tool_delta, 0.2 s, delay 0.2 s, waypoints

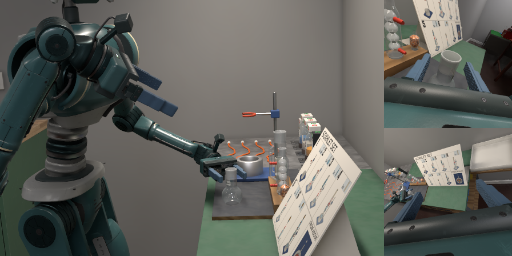R -63 133 941, 76 53 37, 26 27 -93, 110. L 95 481 1552, 38 11 -92, -92 -3 -38, 70. Base. Camera 580, -1 20 98, 100 6 0

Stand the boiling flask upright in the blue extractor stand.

R500500500 L501497503534493492500 B500500500
